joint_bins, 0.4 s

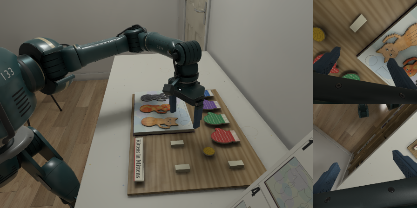R joints 156 38 -111 102 -36 104 -120, 312 -163 1134, 0 0 -100, 0 100 0, 110. L joints 103 62 -96 93 -84 95 -81, 477 357 883, 0 0 -100, -93 38 0, 98. Torso joints 250. Base. Camera 708 -182 1290, -45 72 -53, 86 51 -3

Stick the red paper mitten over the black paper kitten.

128 128 128 128 128 128 128 255 123 105 128 82 127 127 163 227 128 128 128 128
